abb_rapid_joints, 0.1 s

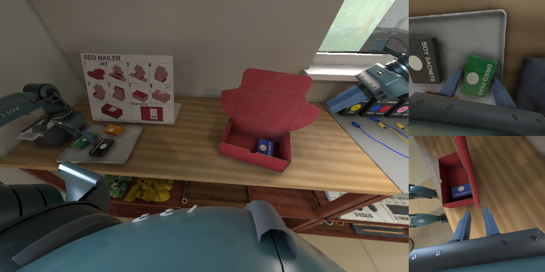R joints 97 38 -84 56 121 -91 -67, 584 -221 209, -2 55 -84, 100 -2 -4, 26. L joints 118 101 -123 82 -94 84 -15, 297 644 21, 0 0 -100, -4 100 0, 60. Torso joints 366. Base. Head 21 46. Camera 105 28 445, 65 25 -72, 35 -94 0
T_ROB_R: MoveAbsJ [96.8,38.5,-83.9,56.2,120.7,-91.4,-66.9], vmax, fine, tool0;
T_ROB_R: g_MoveTo 25.6;
T_ROB_L: MoveAbsJ [118.4,101.1,-123.0,81.9,-94.4,84.0,-15.3], vmax, fine, tool0;
T_ROB_L: g_MoveTo 60.4;
Set_torso [365.6];
Set_base [0.0,0.0,0.0];
Set_head [20.6,45.8];

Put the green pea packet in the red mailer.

T_ROB_L: g_MoveTo 56.3;
